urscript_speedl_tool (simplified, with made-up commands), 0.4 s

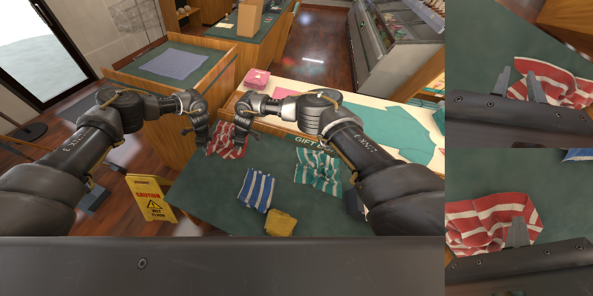R 82 645 465, -5 100 1, -19 0 -98, 0. L -84 635 457, 7 100 -1, 17 0 99, 30. Base. Head 0 54. Camera 1502, 0 81 58, 100 0 0

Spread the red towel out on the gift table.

right: speedl(in_tool([0.001, -0.015, 0.078, 0.00, 0.11, 0.11]), a=5)
right: rq_move(255)
left: speedl(in_tool([0.000, 0.000, 0.000, 0.00, 0.00, 0.00]), a=5)
left: rq_move(185)
set_base([0.000, 0.000, 0.000])
set_head([0.00, 0.00])
